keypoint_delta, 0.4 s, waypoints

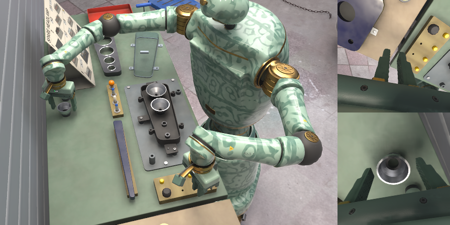R -416 1040 1034, -1 100 0, -99 0 11, 76. L 89 910 572, 0 100 0, -50 0 86, 15. Base. Camera 1083, 0 72 69, 100 0 0

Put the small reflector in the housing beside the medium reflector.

R500501501476499502526499496 L500500500 B500500500
